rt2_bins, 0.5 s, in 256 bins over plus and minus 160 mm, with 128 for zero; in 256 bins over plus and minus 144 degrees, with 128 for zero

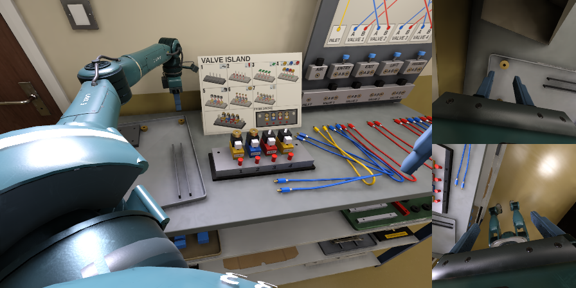R 349 -51 1206, 0 0 -100, 0 -100 0, 110. L 449 655 998, 0 0 -100, -50 -86 0, 41. Base. Head 46 40. Camera 89 61 1353, 54 55 -64, 72 -70 0

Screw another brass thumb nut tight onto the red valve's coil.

0 128 128 128 128 128 128 0 131 126 74 128 128 128 160 128 128 128 128 128
